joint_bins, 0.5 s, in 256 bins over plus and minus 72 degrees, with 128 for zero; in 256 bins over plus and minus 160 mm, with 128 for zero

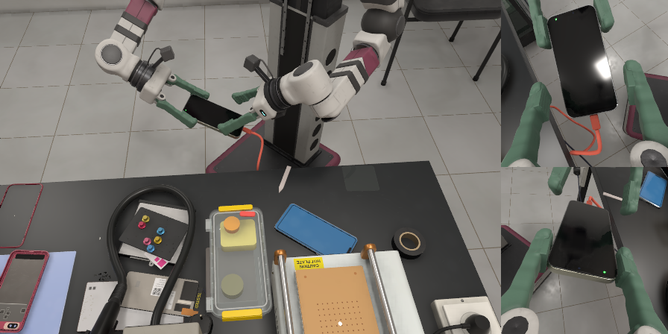R joints 34 -1 28 -123 88 -123, 381 41 93, -38 77 -51, 90 44 -1, 71. L joints -11 15 92 -114 68 -82, 343 120 101, 32 -71 -63, -91 -42 1, 86. Torso joints 840. Camera 813 581 755, -46 -40 -79, -65 76 0

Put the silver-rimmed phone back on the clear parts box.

128 128 128 128 128 128 157 129 119 105 157 122 93 219 128
